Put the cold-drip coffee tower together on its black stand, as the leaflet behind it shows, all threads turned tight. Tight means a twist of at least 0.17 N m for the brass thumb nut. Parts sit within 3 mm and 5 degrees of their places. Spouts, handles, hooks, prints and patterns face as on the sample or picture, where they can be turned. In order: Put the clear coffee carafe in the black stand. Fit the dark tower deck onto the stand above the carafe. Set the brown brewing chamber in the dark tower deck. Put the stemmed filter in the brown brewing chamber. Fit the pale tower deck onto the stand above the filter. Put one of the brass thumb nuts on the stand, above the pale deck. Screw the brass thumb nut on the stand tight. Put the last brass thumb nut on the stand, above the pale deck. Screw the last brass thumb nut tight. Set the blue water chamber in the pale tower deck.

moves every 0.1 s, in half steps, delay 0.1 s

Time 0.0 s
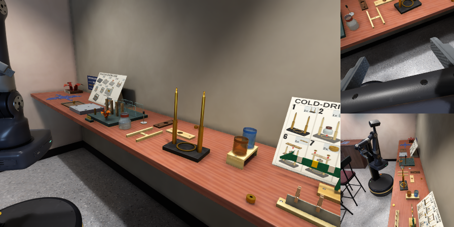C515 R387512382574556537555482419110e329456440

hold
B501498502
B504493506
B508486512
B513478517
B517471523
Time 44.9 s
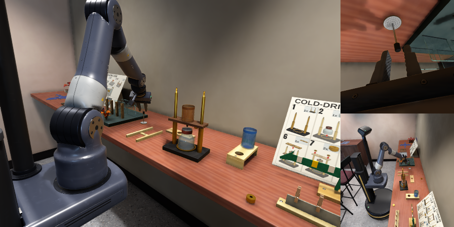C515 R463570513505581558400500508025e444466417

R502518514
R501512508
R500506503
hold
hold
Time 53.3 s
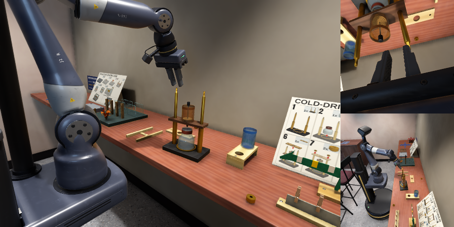C515 R507521430526589537418501557022e416458368

R505538571477424510540
R514558575477428507540
R521568573480434502532
R523574567483440499500
R524576563483442496500
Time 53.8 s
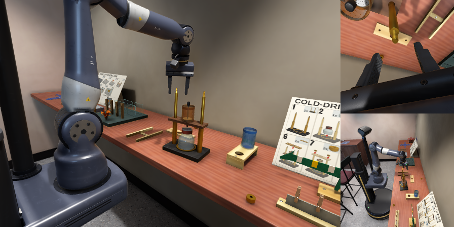C515 R510535449499597525400500493063e443457384

R525578561482444493500
R527580560483444492500
R526584554485444490500
R525586548485444490500
R520584536489454491500
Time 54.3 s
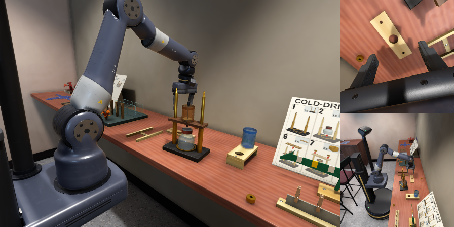C515 R517557465496600506418500443072e462465405

R514580524493464492500
R507560511497480495500
R502536501500492497500
R500516497
hold
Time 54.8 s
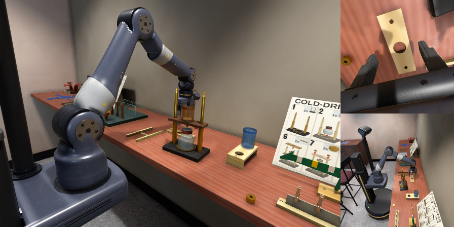C515 R520574470500600500434500425072e470473416

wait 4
R498498499
hold
hold
R500498497
hold
R498500499500500500492
R496510502
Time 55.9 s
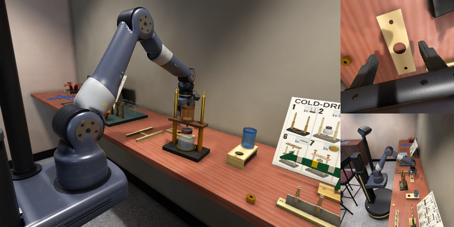C515 R520574470500600500433500425071e470473416

R493522505
R489538507
R489550507
R495550503
R499544502
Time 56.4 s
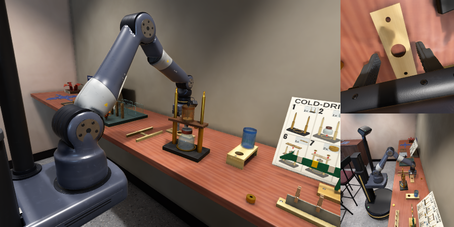C515 R518583472500600500433500425064e471475419

R498532499
R500522497
R500510497
hold
hold
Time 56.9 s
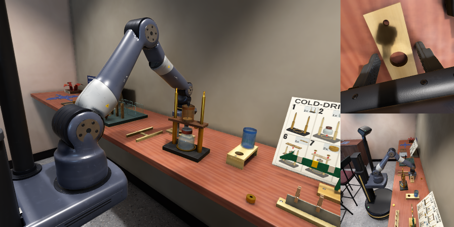C515 R518590472500600500433500425064e473478422

R500498500500502500477
hold
hold
R500500497
hold
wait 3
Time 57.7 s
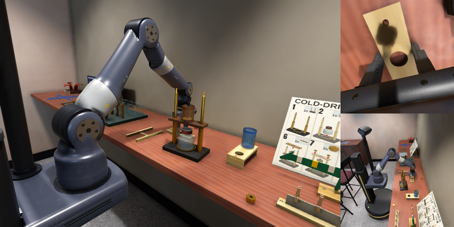C515 R518590472500600500433500426050e474479422

R500486497
R500470497
R498452499
R500438497500498500500
R506420487
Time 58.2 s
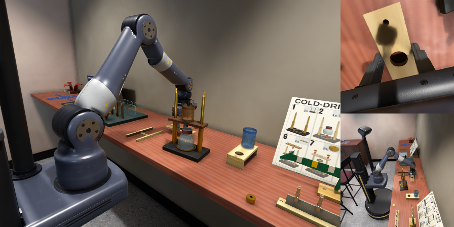C515 R518583472500600500433500426049e472476420

R512406476500498500500
R517400462500496500500
R522404453500494500500
R525408446
R526410442500496500500
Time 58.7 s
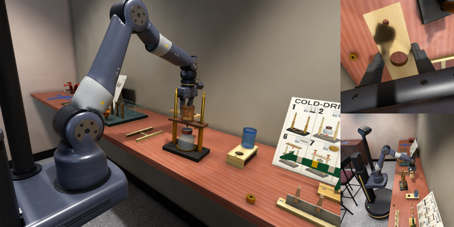C515 R522558463500600500436501424049e466468409

R527412440500494500500
R530414440
R530416440498496499500
R529416438498496499500
R526420442499496502500
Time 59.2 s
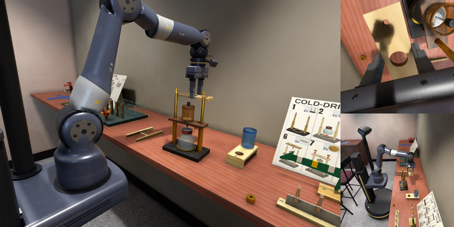C515 R530534447501600500439501421049e462463398

R524428447499496502500
R518448461
R512468476
R506486489
hold
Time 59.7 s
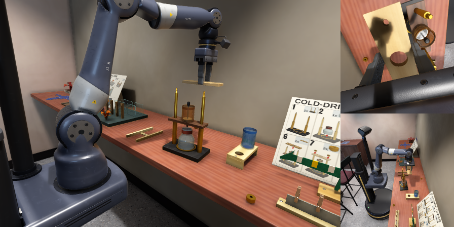C515 R535520436500600500440500420049e461462394

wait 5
R498500499
hold
hold
hold
R491500493
R480500484
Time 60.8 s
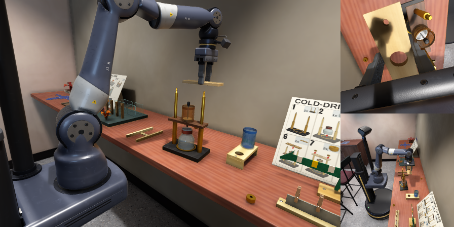C515 R535520436500600500440500420049e462462394

R469500475
R461502469
R456504465
R458504466500498500500
R467506474
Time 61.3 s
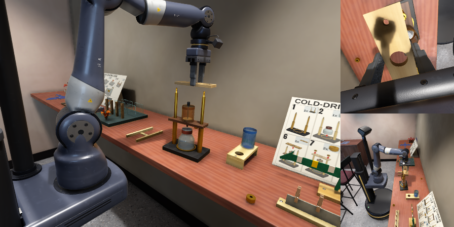C515 R525521429500600500441500420049e453459388

R478510483500500500500
R490510490
R498510496
R500508500
R500508500
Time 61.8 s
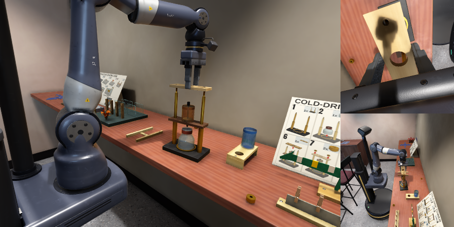C515 R521524426501600500441500419049e447457385

R500506500
R500506500
hold
hold
hold
R500504497
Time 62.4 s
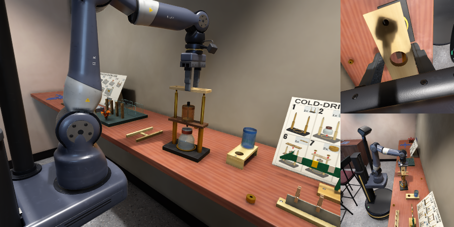C515 R521526426501600500441500419049e448457385

R500508497
R500512500
R500512500
R498512499
R498510499
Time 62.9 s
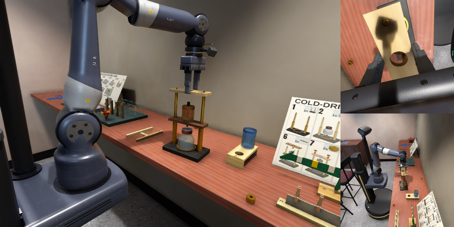C515 R521528426500600500441500419049e448458385

hold
hold
hold
R501500498500500500512
hold
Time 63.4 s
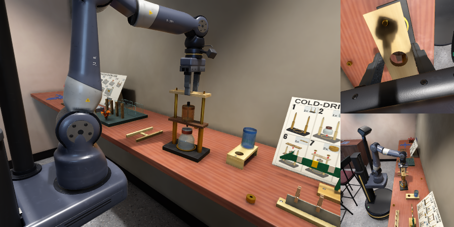C515 R521529426501600500441500419050e448458385

hold
hold
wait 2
R498488499
R500472500500500500484
R500454503500502500500
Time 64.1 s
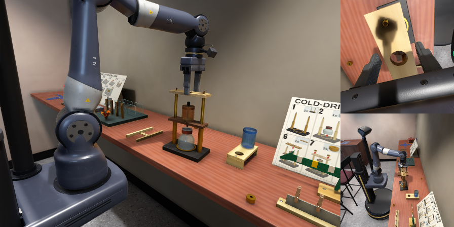C515 R521528426500600500441500419061e448458385

R502444507500506500500
R505452522502514501500
R513472541503526502500
R520500565503538502500
R524522583503544502500
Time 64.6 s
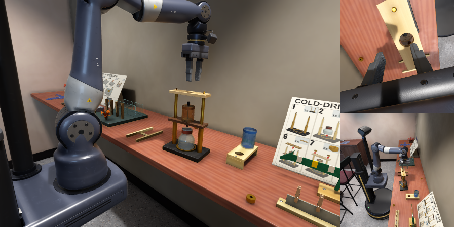C515 R523517432500600501430501429045e450458387

R524540591505544504500
R523550587505542504500
R521558583506542502500
R520562580504542501500
R517566578504540501500
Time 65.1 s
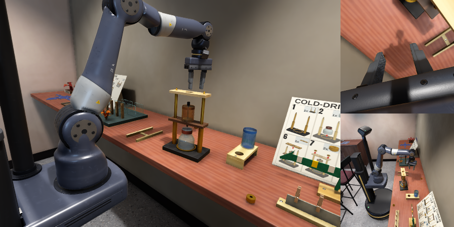C515 R530530456498600505407500463045e463464400

R516570577506538499500
R515570571506538499500
R515574571506540499500
R516574569506540499500
R515576568506540499500
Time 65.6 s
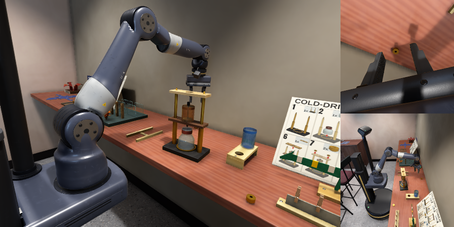C515 R534550477501600509400501499045e473473413

R516576564506538499500
R515578558506538499500
R512578546504532498500
R507574533504524498500
R503554515
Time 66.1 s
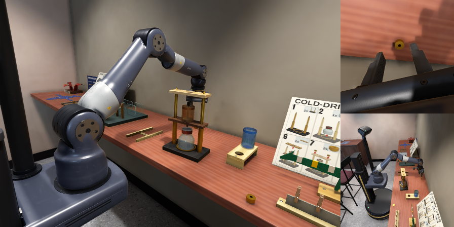C515 R538572493505599512405501532045e480485426

R502534504501504498500
R500514500
hold
hold
hold
hold
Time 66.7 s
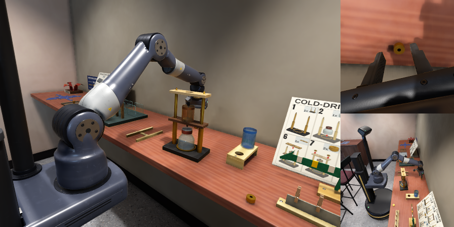C515 R539578494506599513406501535045e481489429

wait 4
R503504502500500500492
R505512509
R506526515
R505534517502500501500
R503536512
R502530507
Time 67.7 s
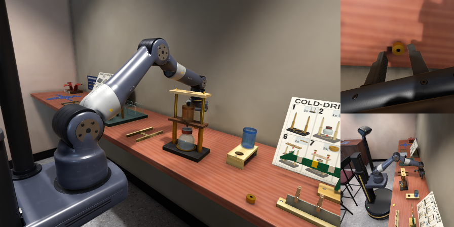C515 R540583497505599513406501535037e483493432

R500522503
R500514500
R501508498
hold
hold
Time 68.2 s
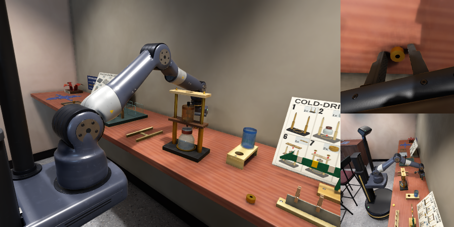C515 R540589498505599513406500535037e485497434

R498496499500500500475
hold
hold
hold
hold
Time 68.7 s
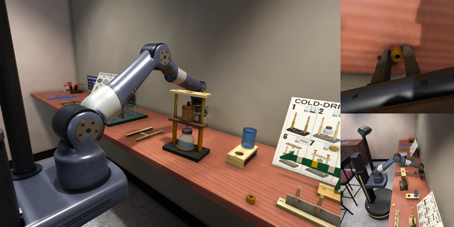C515 R540589498505599513406500535022e485497434

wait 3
R500486497
R498472496
R496454492
R494440485500502500500
R488424473
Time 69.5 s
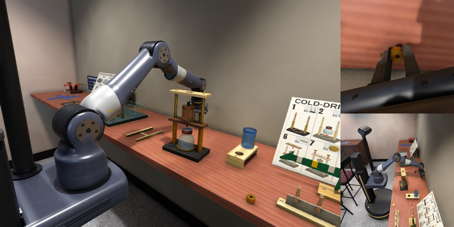C515 R540584498505599513406500535022e484494432

R480414461500502500500
R473414448500504500500
R469416437
R467420433500504500500
R467420433499506502500
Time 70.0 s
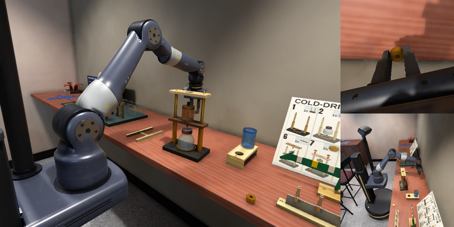C515 R534562487506599513407501538022e475478420

R465422431499506502500
R464424430
R463424427500504500500
R463426427
R462428429499504502500
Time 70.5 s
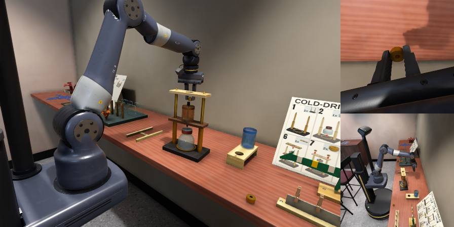C515 R525542468507599513409500542022e461464403

R463430427499504502500
R460434425499504502500
R457438422500504500500
R460450425500504500500
R462458429
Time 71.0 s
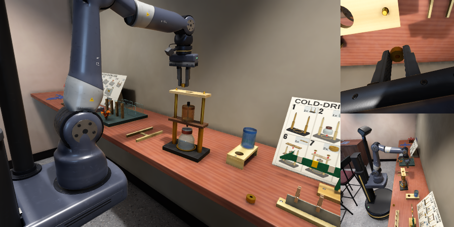C515 R514523448507599513411500545022e445457387

R473472448497502500500
R482484468
R493494487
R499498494
hold
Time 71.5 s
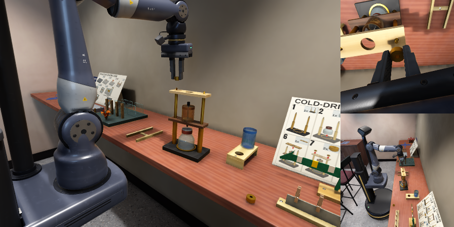C515 R507517436507599512412501547022e435456378

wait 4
R500500500
hold
R500500500
hold
hold
R500510500
R500522500
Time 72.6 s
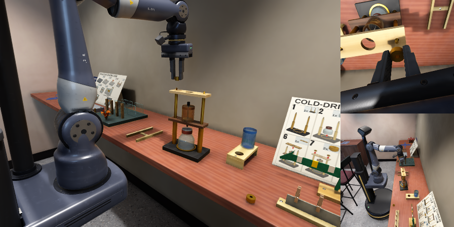C515 R507517436507599512412501547022e436456378

R500530500
R500528500
R498522499
R498514499
R501508498
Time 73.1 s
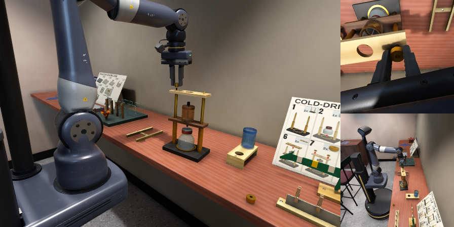C515 R507524436507599512412501547022e436456379

R501508498502500501500
R500508500
R500506500
hold
hold
R500506500500500500510
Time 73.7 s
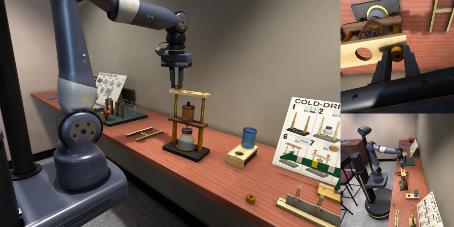C515 R507525436507599513412500547022e436456379

R500506500500500500507
hold
hold
R501498498500498500500
R501498498500490500500
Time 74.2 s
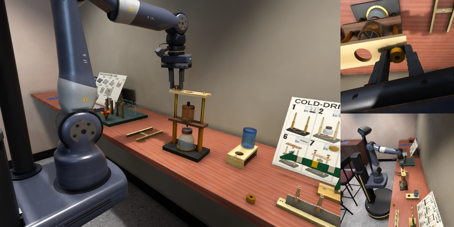C515 R507526436507599513412500547029e436456379

R500498500498478499500
R500498500497464498500
R500500500498446496500
R498500499498432496500
R498498499495420496500
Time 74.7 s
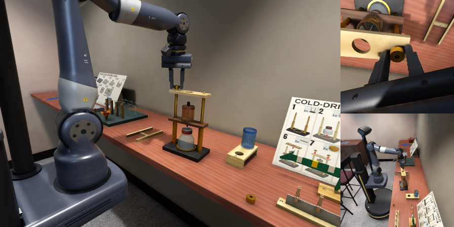C515 R507526436505599513401503515029e437456379

R500498500495410496500
R500498500497408495500
R498498499497406495500
R498498499495404493500
R501500498495404493500
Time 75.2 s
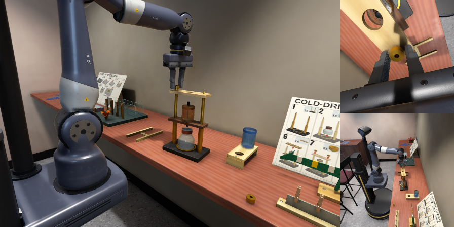C515 R507526436499600509424505435029e439456381

R501500498497406495500
R501498498497406495500
R501498498495408493500
R501498498495414493500
R500500497495426496500
